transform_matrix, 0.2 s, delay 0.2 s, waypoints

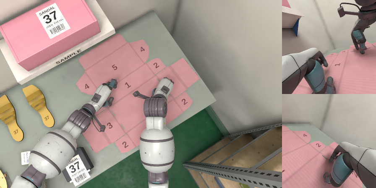R 623 -610 22, 15 4 -99, 39 -92 2, 26, tips 22 27 151, 23 92 149, 8 56 79. L 724 -407 24, 14 -47 -87, -59 67 -45, 26, tips 26 -26 133, 25 -91 135, 9 -55 93. Base. Camera 392 -375 1245, 21 -12 -97, -49 -87 0
right matrix: 0.911 0.385 0.146 0.623 0.384 -0.923 0.038 -0.610 0.149 0.022 -0.989 0.022; gripper: 0.026; thumb: 0.022 0.027 0.151; index: 0.023 0.092 0.149; middle: 0.008 0.056 0.079
left matrix: -0.794 -0.592 0.137 0.724 -0.578 0.666 -0.471 -0.407 0.188 -0.454 -0.871 0.024; gripper: 0.026; thumb: 0.026 -0.026 0.133; index: 0.025 -0.091 0.135; middle: 0.009 -0.055 0.093
base: 0.000 0.000 0.000

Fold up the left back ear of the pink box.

right matrix: 0.909 0.391 0.148 0.624 0.392 -0.920 0.021 -0.611 0.144 0.038 -0.989 0.005; gripper: 0.029; thumb: 0.022 0.023 0.152; index: 0.022 0.091 0.149
left matrix: -0.799 -0.590 0.119 0.724 -0.591 0.732 -0.340 -0.372 0.113 -0.342 -0.933 0.046; thumb: 0.024 -0.025 0.133; index: 0.024 -0.091 0.134; middle: 0.008 -0.055 0.093
